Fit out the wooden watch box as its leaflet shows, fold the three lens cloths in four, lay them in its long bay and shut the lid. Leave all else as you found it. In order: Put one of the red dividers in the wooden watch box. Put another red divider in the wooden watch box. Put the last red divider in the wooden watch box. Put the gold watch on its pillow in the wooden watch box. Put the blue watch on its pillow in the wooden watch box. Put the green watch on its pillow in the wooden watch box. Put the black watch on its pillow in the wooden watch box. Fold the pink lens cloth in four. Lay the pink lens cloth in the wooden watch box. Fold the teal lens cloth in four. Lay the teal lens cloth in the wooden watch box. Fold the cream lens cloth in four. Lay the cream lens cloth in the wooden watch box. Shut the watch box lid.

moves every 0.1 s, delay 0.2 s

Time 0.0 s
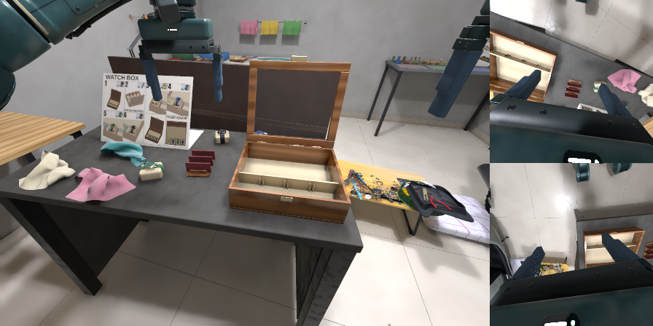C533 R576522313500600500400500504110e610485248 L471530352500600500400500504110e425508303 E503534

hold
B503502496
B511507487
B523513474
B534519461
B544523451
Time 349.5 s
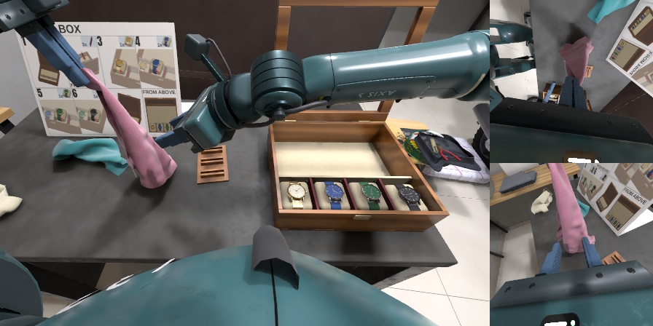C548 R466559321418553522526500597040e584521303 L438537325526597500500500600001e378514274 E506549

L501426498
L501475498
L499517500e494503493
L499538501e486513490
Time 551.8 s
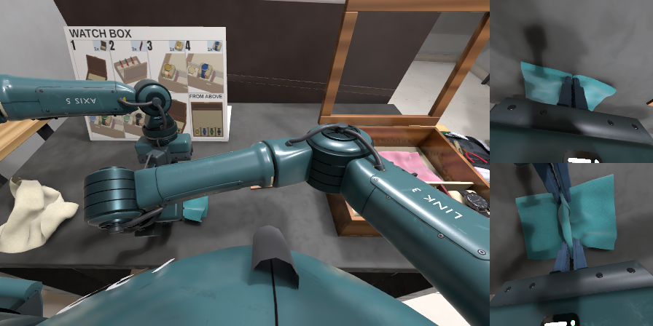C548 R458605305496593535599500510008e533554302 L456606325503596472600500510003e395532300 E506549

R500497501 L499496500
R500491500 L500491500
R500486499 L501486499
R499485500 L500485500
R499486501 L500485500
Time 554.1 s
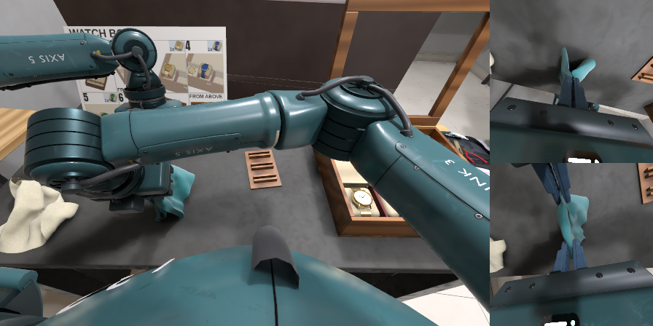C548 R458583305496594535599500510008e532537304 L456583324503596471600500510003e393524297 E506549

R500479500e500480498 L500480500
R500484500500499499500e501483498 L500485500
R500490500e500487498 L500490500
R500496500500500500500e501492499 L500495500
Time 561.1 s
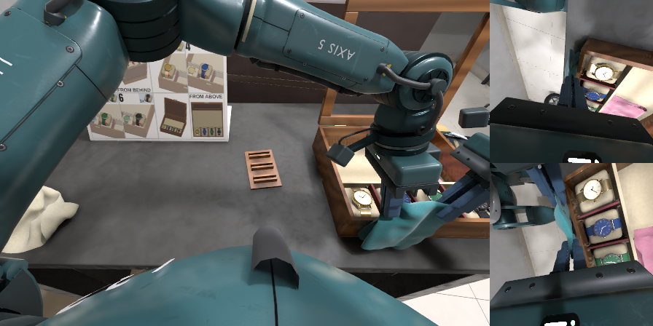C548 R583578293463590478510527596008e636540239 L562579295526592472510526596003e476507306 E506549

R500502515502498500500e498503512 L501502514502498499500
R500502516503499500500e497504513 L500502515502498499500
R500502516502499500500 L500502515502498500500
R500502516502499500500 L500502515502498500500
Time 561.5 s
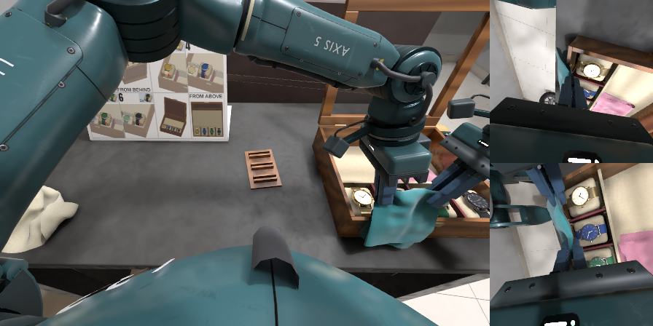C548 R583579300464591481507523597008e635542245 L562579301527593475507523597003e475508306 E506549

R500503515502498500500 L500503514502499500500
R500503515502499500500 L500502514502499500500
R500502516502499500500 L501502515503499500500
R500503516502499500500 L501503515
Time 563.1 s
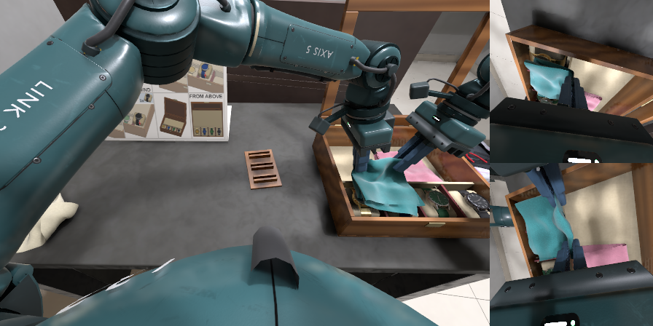C548 R582584324464593488502513599008e628548262 L562585324528595487502513599003e478514308 E506549

hold
R500500501 L500500501
R500501502501500500500 L500501502
R500503504 L500503504501499500500
R500504505501500500500 L500504505
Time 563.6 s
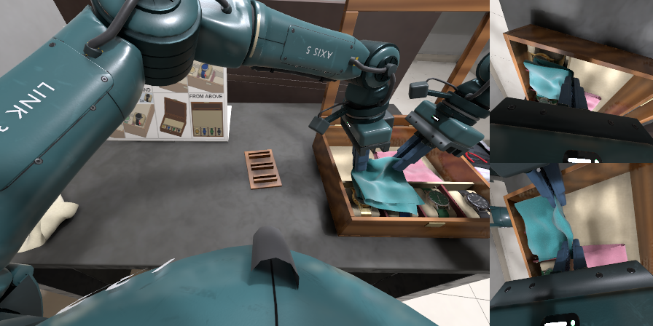C548 R582584325464593489502513599008e628548263 L562585324528595487502513599003e478514308 E506549

R500504505501500500500 L500503505501500500500
R500503505 L500503505501500500500
R500503505502500500500 L500503505502500500500
R500503505 L500504505
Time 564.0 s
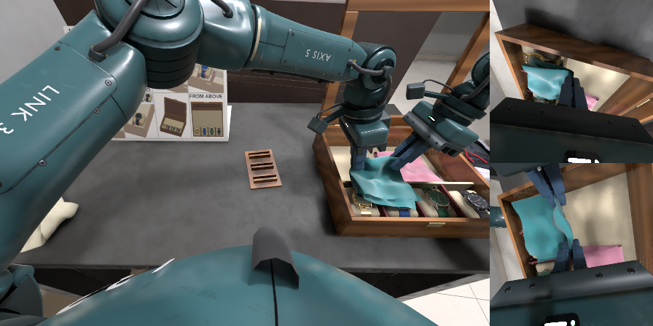C548 R582586327464593490502511599008e628549263 L562586326528595489502511599003e478515308 E506549

R500503505 L500503505501500500500
R500504506501500500500 L500503505501500500500
R500504505502500499500 L500503506502500500500
R500504505 L500504505
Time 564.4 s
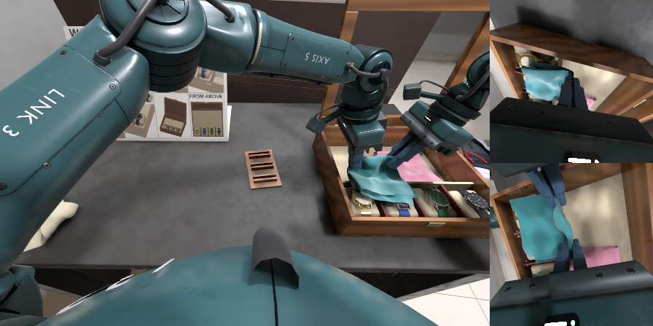C548 R582587329464593492502509600008e627550264 L562588329528595491502509600003e479516308 E506549

R500503505501500500500 L500504505501500500500
R500503505501500501500 L500504505502500500500
R500503505502500500500 L500503505
R500503505502500500500 L500502505502500500500
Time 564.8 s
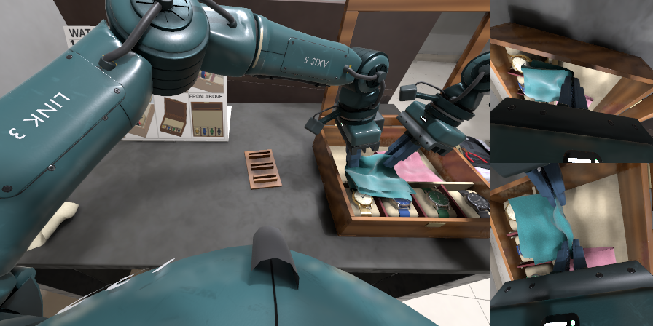C548 R583589331465593494501507600008e627550265 L562589331528596492502507600003e479517308 E506549

R500503505502500500500 L500503506
R500503506 L501503506502500500500
R500503506501500500500 L500503506
R500502505502500500500 L500502506502500499500
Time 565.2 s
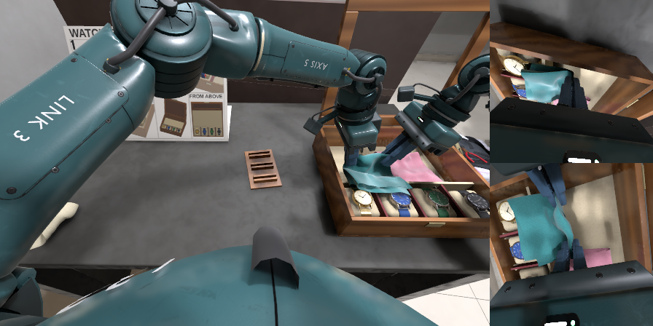C548 R583590333465593496501505600008e626551266 L562591333528596495502505600003e480518308 E506549

R500502505 L500502506
R500502505502500500500 L500502505502500500500
R500503506502500500500 L500503505
R500503506502500500500 L500503505502500500500
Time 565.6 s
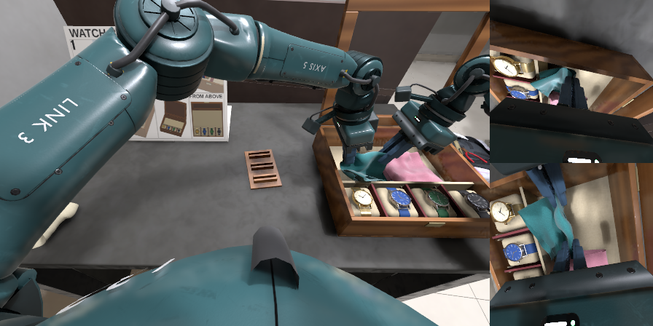C548 R582591336465593498501503600008e626551267 L562592336529596497502502600003e480519308 E506549

R500503506502500500500 L500503506502500500500
R500503505 L500503506502500500500
R500503505502500500500 L500503505502500500500
R500503506502500500500 L500503505502500500500
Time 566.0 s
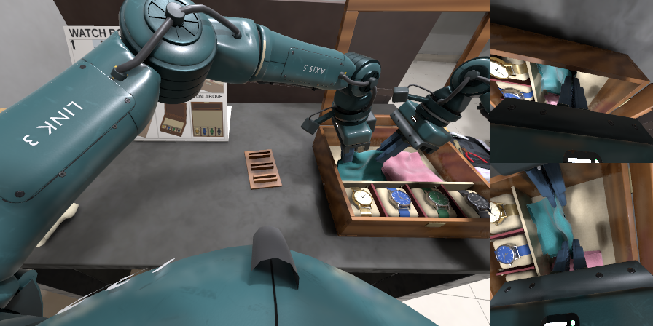C548 R583592338465593501501499600008e625552267 L562593338529596500502499600003e480520308 E506549

R500503506502500500500 L501503506502499500500
R500503505502500500500 L501503506502499500500
R500504505502500500500 L500503505502500500500
R500504505502500500500 L500503505502500500500
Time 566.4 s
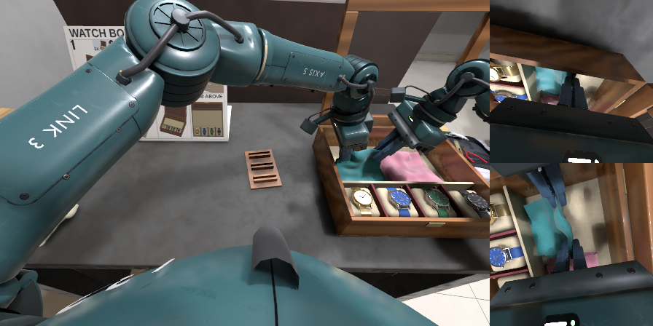C548 R582594341464593503501497600008e624553268 L562594340528596503502497600003e481521308 E506549

R500504505502500500500 L500504505502500500500
R500503505502500500500 L500504505503500500500
R500503505503500500500 L500504505503500500500
R500503505503500500500 L500503505502500500500
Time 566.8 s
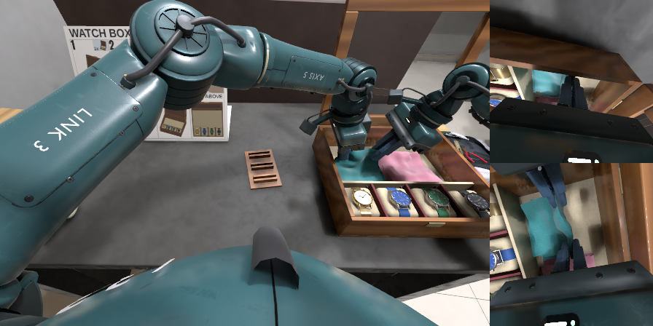C548 R582595343464593506501494600008e624553269 L562596342528596506502494600003e482522308 E506549

R500504505502501500500 L500504505502500500500
R500504505502501500500 L500504505503500500500
R500504504503500500500 L500504505503500500500e498504501
R500504504503500500500 L500504504503500500500e498505502
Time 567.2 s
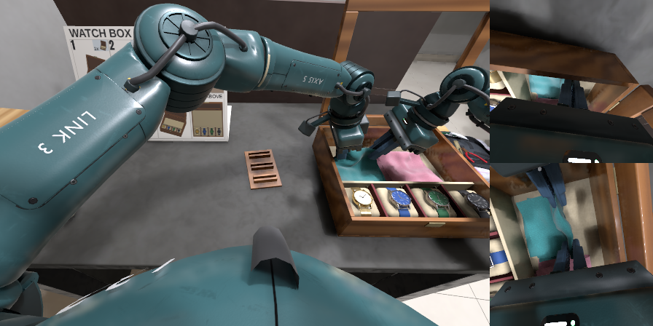C548 R582597345464593510502490600008e624554269 L562597345528595509502490599003e482523307 E506549

R500505504503500500500 L500505504503500500500e498506502
R500505503503500500500 L500505503503500500500e499502500
R500505503504500500500 L500505503503500499500
R500504503503500500500 L500504503503500500500
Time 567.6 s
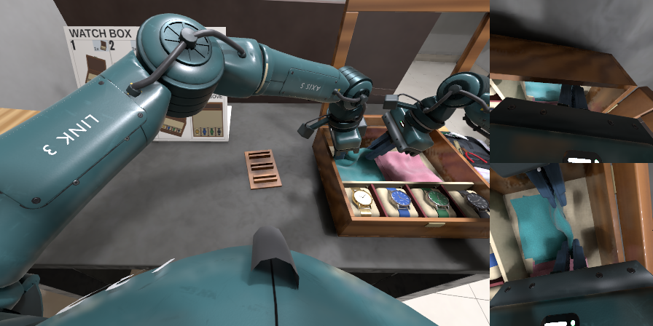C548 R582599347464592514502486599008e624555268 L562599346528595513502486599003e482525308 E506549

R500503502502500500500 L500503503503500500500
R500502501 Le498502501
hold
hold
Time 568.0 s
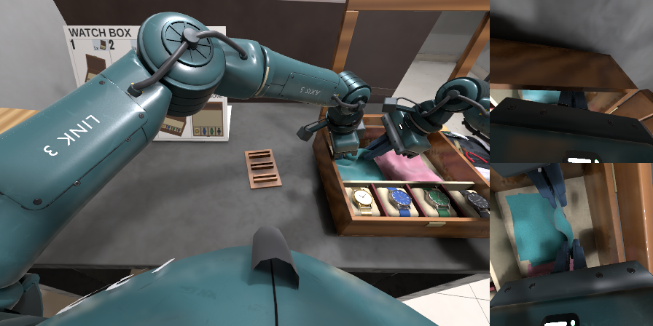C548 R582600348464592517501482598008e624556267 L562601347528594517502481598003e482525308 E506549

hold
R500500500501500500506 L500500500500500500511
R500499500501500500520 L500499500501500500525
R500499501501500500500
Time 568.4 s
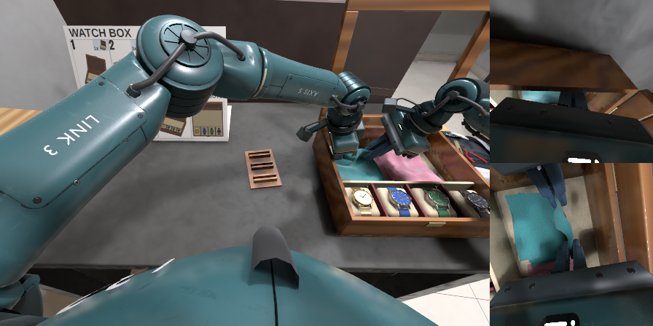C548 R582600348464592518502481598014e624556267 L562601347529594517502481598007e481525308 E506549

R500499501501500500500 L500499501501500500500
R500499501501500500500
hold
hold
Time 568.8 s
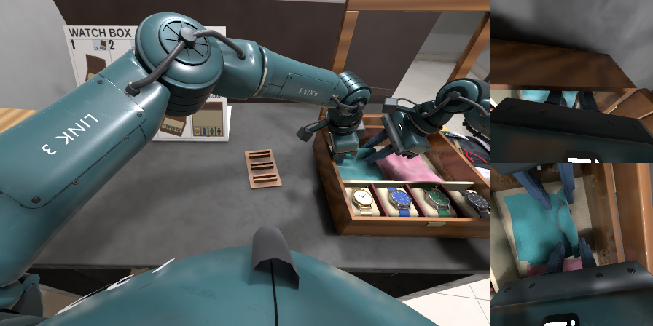C548 R582600348464592519501480598028e625556267 L562600348529594518502480598028e481525308 E506549

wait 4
R500499501501500500500 L500498501501500500500
R500497503502500500500 L500497503503500500500
R500495504503500500500 L500495505504500500500
R500493505504500500500 L500494505504500500500e498498501
R500492505505500500500 L500492505504500500500e497499502
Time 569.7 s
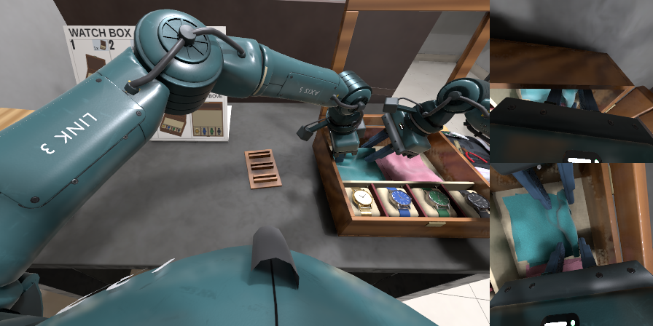C548 R582599348464591521502479598028e625556266 L562600348529594520502478598028e481524308 E506549

R500491505504500500500 L500491505503500500500e497498501
R500489503503500500500 L500488503503500500500
R500487502 L500486502
R500484499 L500484499
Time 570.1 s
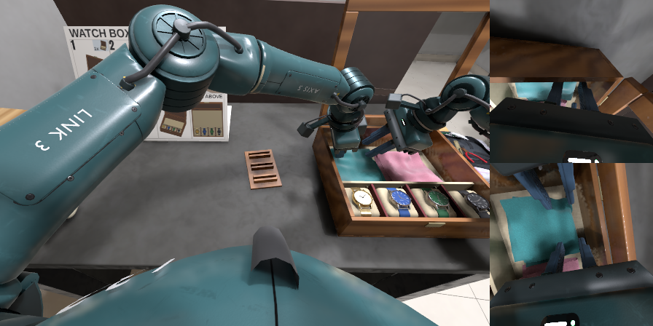C548 R582596351464590526502473596028e625555266 L562597350528592525502473596028e481523308 E506549

R500483496 L500483496
R500481493499500500500 L500481493499500500500
R500480492497500500500 L500481492497500500500
R500481492497500500500 L500482492497500500500
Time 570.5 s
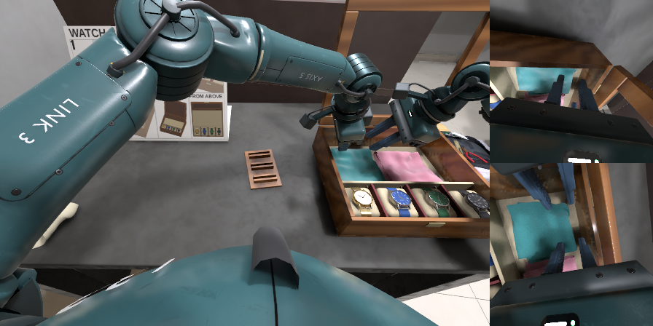C548 R582590350464589527502471596028e626553265 L562590350528592527502471596028e480518308 E506549

R500484493497500500500 L500484492497500500500
R500487494 L500487493
R499491496498500500500 L500491496499500500500
R500495498 L500495498499500500500
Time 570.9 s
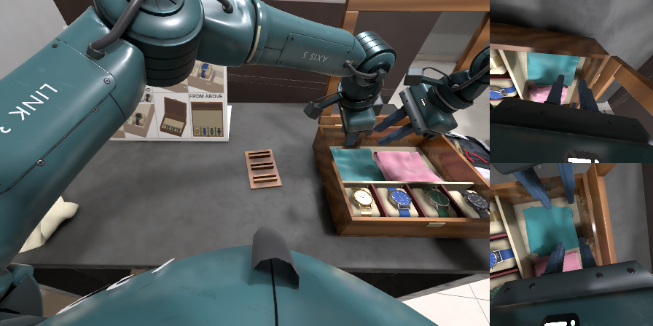C548 R583581347465590524502475597028e627550266 L562581346529593523502475597028e478513307 E506549

hold
R500500500
hold
R499499499 L498499500
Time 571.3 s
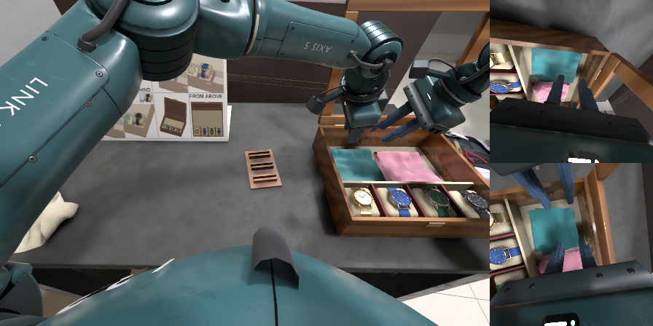C548 R582579346465591522502477597028e627549266 L562580345529593522502476597028e478513307 E506549

R493495497 L490494497499500501500
R485489494500499501500e501494500 L481489492498499502500
R476482490499499502500 L470483487498499504500
R471479486499499503500 L463479485497500505500
R470480486498499503500 L459479485497502504500
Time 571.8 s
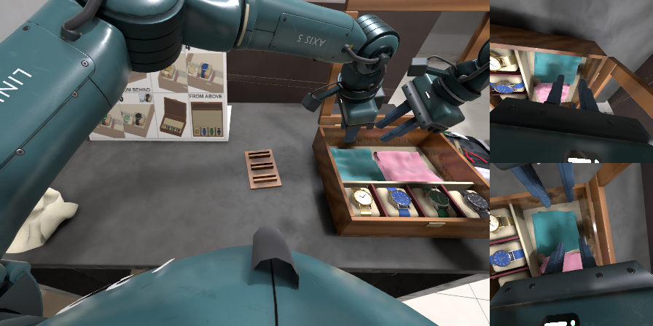C548 R579577344464591522501477597028e627548266 L558577344527594521502478598028e474510308 E506549

R472483487497499504500 L458483485497505504500
R474487490497499504500 L458488487498510504500
R476492491497499505500 L459494489499514504500
R477495491496499505500 L457497490500517504500
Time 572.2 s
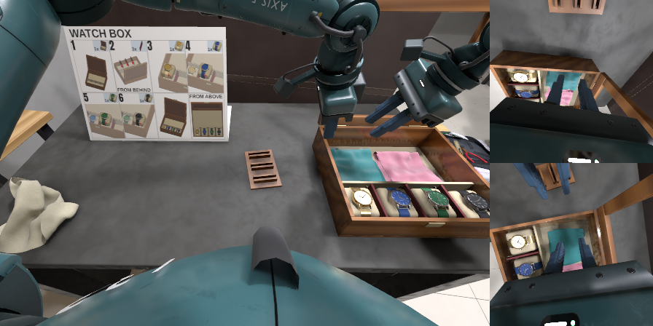C548 R567569338460589519501479598028e626546268 L541569337522596517506481598028e459499308 E506549

R479496492496499505500 L457498491500518504500
R479496492496499505500 L458499491500519503500
R479497492496499505500 L458500491499519503500
R479497492496500505500 L457500491499519504500
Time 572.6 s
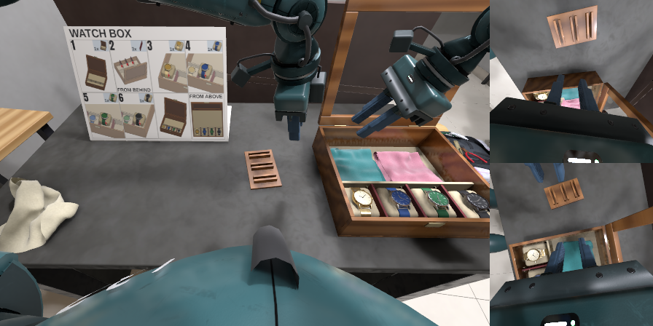C548 R557566335453587514501485599028e624547271 L523567332521597512529482594028e441497308 E506549

R478497492496500506500 L457499491500519504500
R479497493496499505500 L458499491500518503500
R479497493496499505500 L458499491500518503500
R479496492497499505500 L458500491500518503500
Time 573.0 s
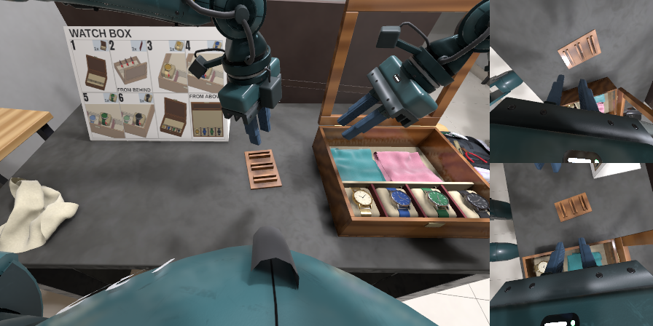C548 R548565331447584509501491600028e622548274 L505567328519598506555485582028e424499306 E506549

R480497492497499505500 L459500491500518503500
R482497493497500504500 L461500492500519503500
R483498494498500504500 L463501493501519503500
R486499495499500503500 L466502493501518502500
